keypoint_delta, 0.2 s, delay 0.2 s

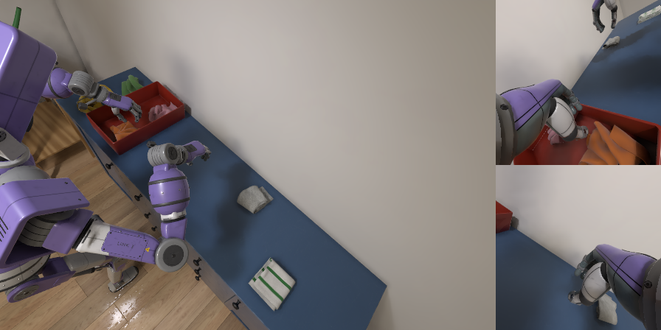R -73 818 532, 12 98 13, 67 -17 72, 34, tips 15 22 125, 21 71 125, 4 72 125, -13 72 122. L -380 873 744, 15 99 2, -98 15 -13, 34, tips 15 -22 124, 21 -71 125, 4 -72 125, -12 -72 122. Base. Camera 1000, 14 83 53, 99 -16 0

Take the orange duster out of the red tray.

R500500500503499503497501497t500500500i500501500r500500500 L497541515471495486458511505t500500500i500500500m500500500 B500500500
